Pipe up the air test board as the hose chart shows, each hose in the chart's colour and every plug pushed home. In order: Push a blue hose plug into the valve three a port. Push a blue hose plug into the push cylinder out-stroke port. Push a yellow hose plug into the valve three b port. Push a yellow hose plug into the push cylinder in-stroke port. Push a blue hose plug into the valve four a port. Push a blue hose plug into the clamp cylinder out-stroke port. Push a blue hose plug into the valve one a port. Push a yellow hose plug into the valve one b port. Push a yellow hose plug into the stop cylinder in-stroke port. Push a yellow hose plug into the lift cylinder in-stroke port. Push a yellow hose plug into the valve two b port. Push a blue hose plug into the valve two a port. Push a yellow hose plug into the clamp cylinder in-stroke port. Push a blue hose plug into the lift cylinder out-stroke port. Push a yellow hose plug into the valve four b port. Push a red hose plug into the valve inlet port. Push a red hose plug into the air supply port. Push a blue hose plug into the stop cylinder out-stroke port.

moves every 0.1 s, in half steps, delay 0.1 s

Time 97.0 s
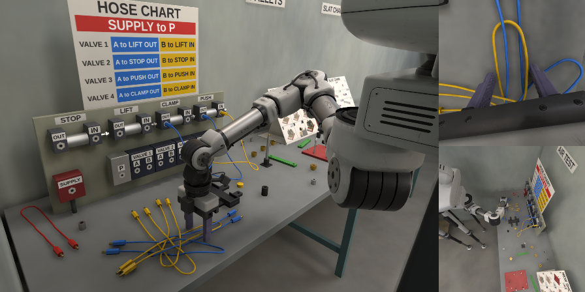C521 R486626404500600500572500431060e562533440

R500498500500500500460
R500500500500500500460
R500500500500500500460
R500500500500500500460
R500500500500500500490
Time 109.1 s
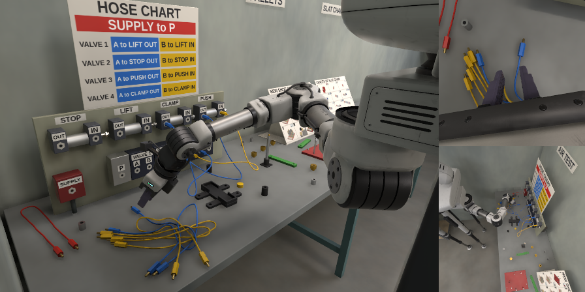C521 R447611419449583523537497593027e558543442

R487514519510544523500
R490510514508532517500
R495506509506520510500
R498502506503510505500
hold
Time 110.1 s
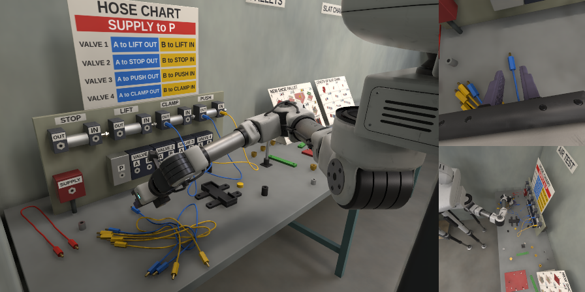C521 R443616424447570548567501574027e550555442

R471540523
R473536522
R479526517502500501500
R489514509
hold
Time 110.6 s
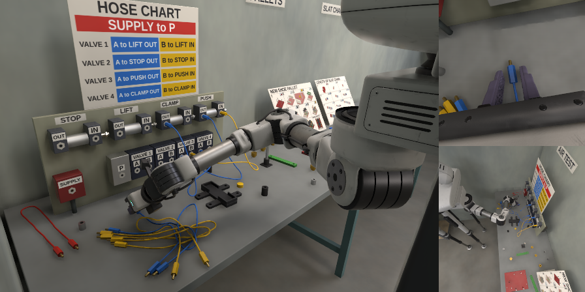C521 R437624429447570548567499575027e546560441

hold
R500498500500500500473
hold
R500500500
hold
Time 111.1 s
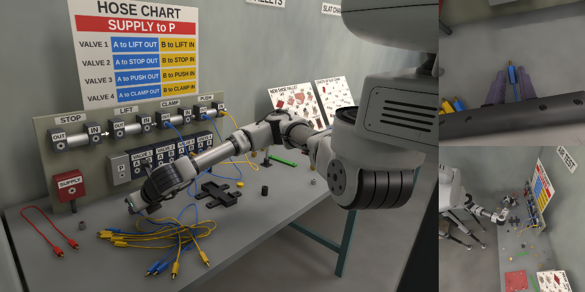C521 R437624429447570548567499575015e545560441

hold
hold
hold
hold
R502484499
R506466500
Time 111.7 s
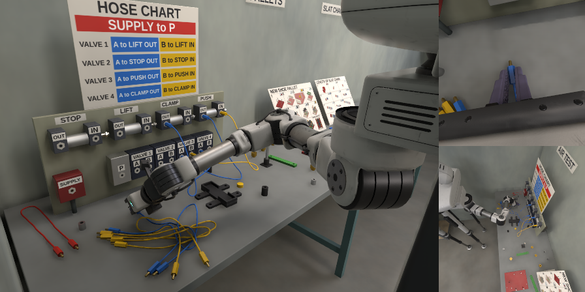C521 R437624429447570548567499575012e545560441

R514440510500504500500
R522422527498508499500
R530410550498510501500e543438503
R533414569498514501500
R516446571500512500500
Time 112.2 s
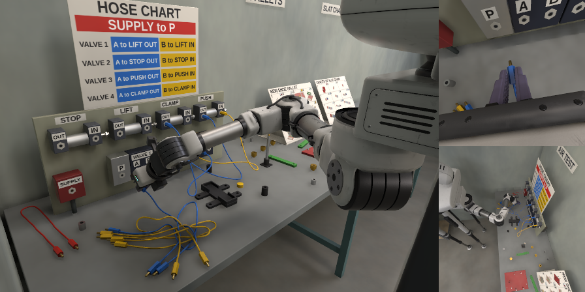C521 R443604439450570551572501570012e555548442

R494484561500508500500
R482512543
R482518528
R488512513
hold
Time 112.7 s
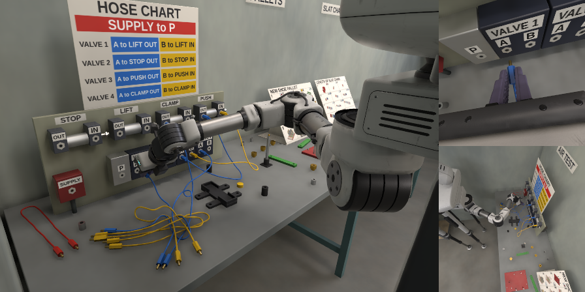C521 R441604449452571552574500567012e555548442

R500502500
hold
hold
hold
R495500505
R489500509
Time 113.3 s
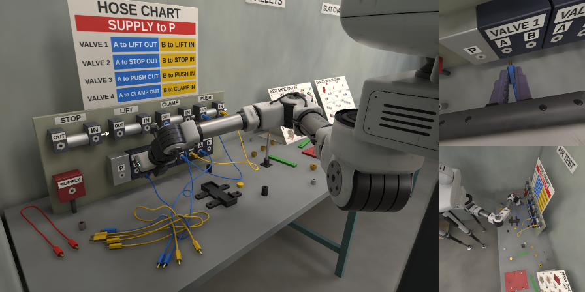C521 R441604449452571552574500567012e555549442

R484500512
R484500512501500498500
R487500511
R489498509
R491498510
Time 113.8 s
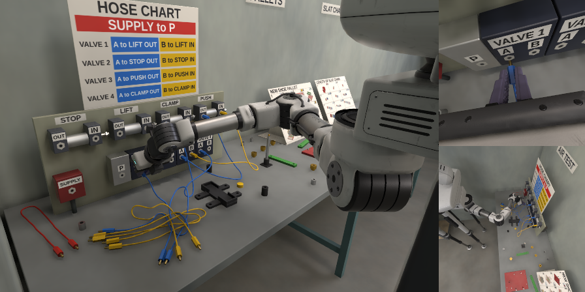C521 R437605452453571552574500567012e552549442

R491500510
R488502513503500503500
R485504517
R485504519505500505500
R482504520
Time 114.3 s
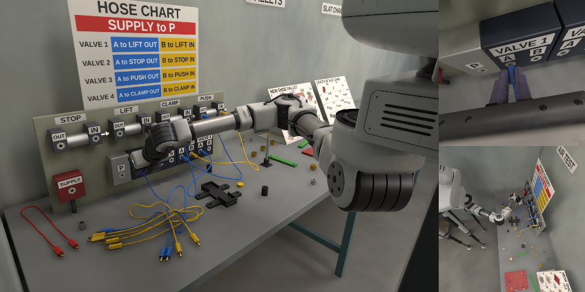C521 R435604454453570553574500567012e550550442

R482504520e492502500
Re494496498
R494498507500500500500
R502496499498500499500
R503496497498500499500
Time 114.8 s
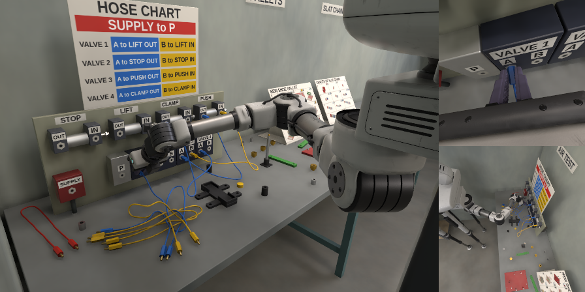C521 R435605455453570553574500567012e549549442

R503496497
hold
hold
R503496497500500500515
hold
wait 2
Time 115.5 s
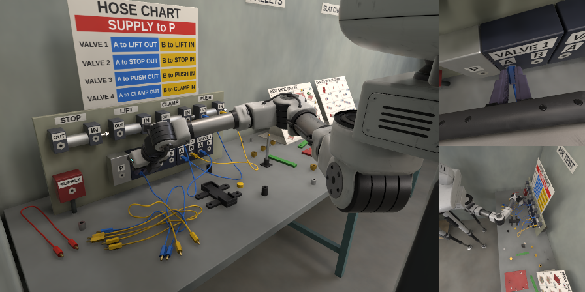C521 R435605455453571552574500567012e550549442

hold
hold
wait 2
R500500500
hold
hold
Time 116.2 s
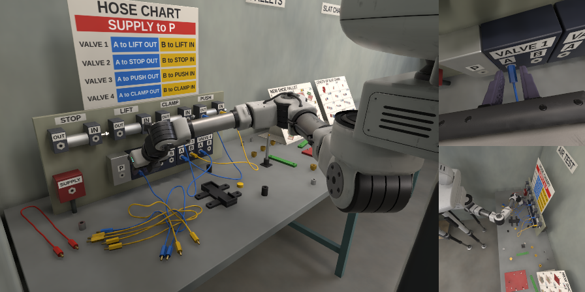C521 R435604455453571552574500567027e550548442

R508488492
R518474480
R531454461500496500500
R540446445501490498500
R531464423500472500500
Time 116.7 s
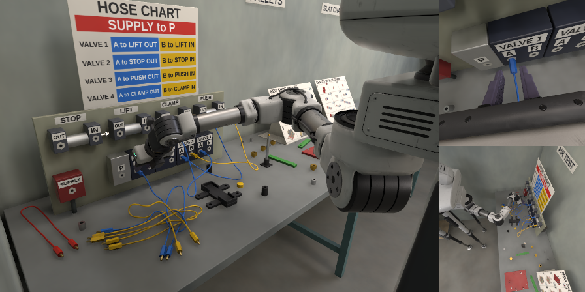C521 R439597449451571551573500569027e553545442

R516494409500452500500
R505524406498440499500e543506501
R496538408498434499500
R492542409499432502500
R492538407499432502500
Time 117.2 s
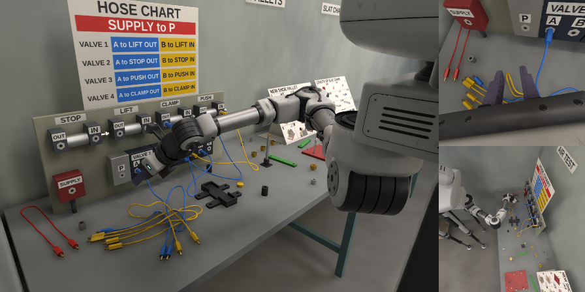C521 R442600425434571524534500594027e564544442

R494536407499434502500e502496501
R494532407498434501500
R495538418498436499500
R497542435499440502500
R499536458499456502500
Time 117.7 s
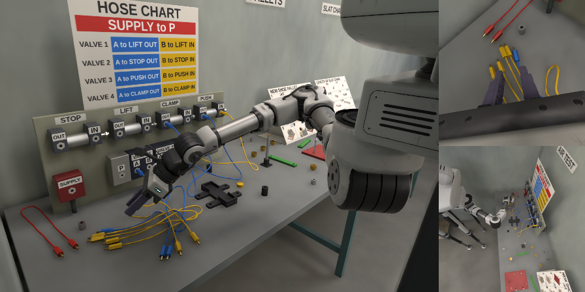C521 R440609403432571483476500597027e563543442

R500528477499472502500
R501516488500486500500
hold
hold
hold
hold
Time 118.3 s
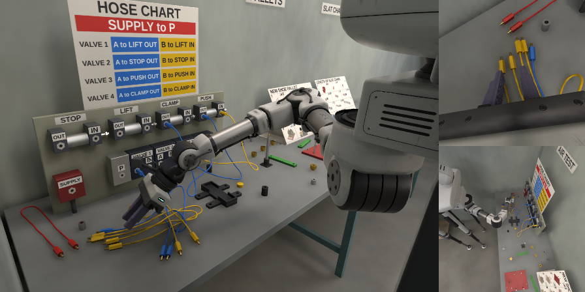C521 R440614398435571471459500591027e560545442

R499500502
hold
R499500502
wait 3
R495508496500498500491
R488516492
R482524489
R480526488500498500500
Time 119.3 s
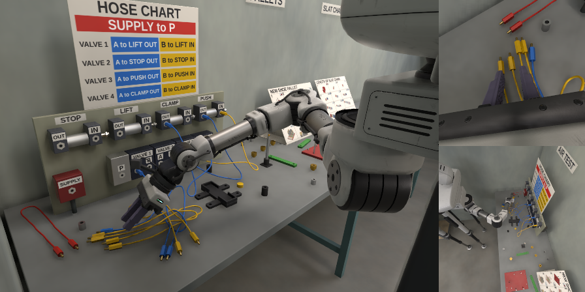C521 R439616398436571470458500591020e558546442

R476526487
R475526487
R476526487
R482522489
R489514495
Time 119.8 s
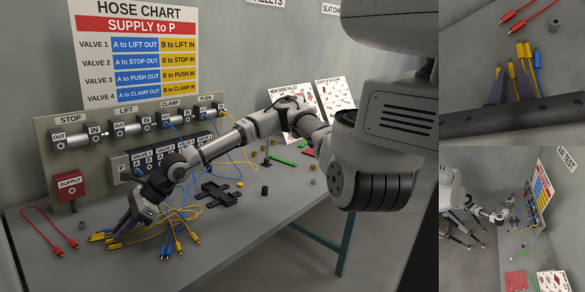C521 R433623394436571470457500590018e550551442

hold
hold
hold
hold
hold
R500500500500500500482
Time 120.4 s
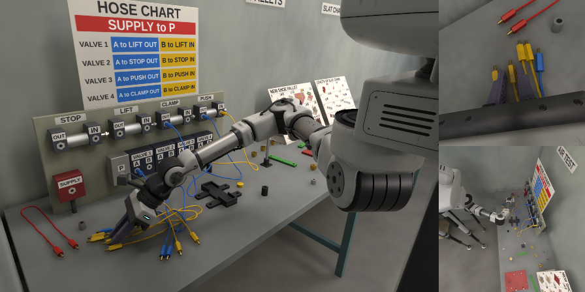C521 R432625394436571470457500591018e548552442

hold
hold
hold
hold
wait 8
R501484502
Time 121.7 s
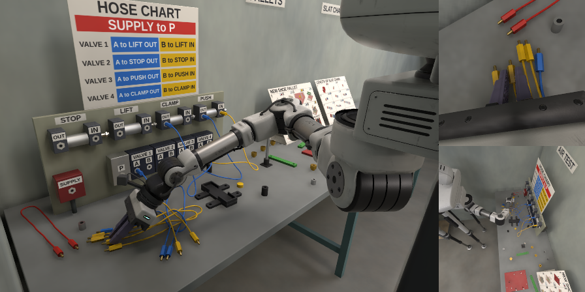C521 R432625394436571470457500591012e548552442

R505466505500502500500
R507444519500514500500
R507430537500528500500
R508430556501544498500
R510438569499556498500
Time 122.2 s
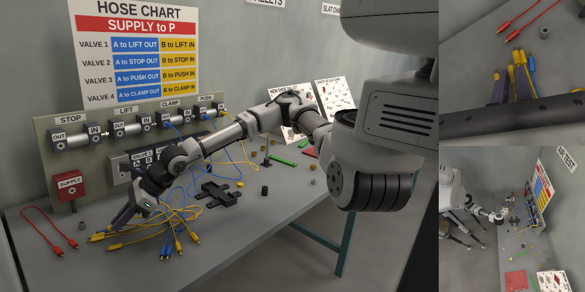C521 R433614398433571477467500594012e553545442

R514446578500564500500
R521452584500566500500
R526458586500564500500e519488497
R532464589501564498500
R538472597501564498500
